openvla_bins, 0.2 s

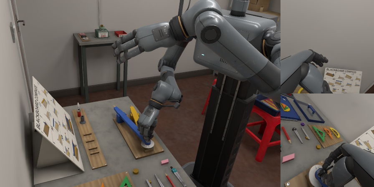R 32 195 1100, -7 88 47, -64 32 -70, 3, tips 16 32 123, 25 60 125, 6 45 64, -14 43 56. L -18 -138 715, -45 21 87, 83 -25 50, 96, tips 17 13 122, 29 -106 124, 6 -107 125, -18 -107 121. Camera 791, 6 -87 -49

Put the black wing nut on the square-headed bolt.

128 128 128 123 176 156 0 128 128 128 128 128 128 128 128 128 128 128 128 128 128 128 128 128 128 255 128 128 128 128 128 128 128 128 128 128 128 128
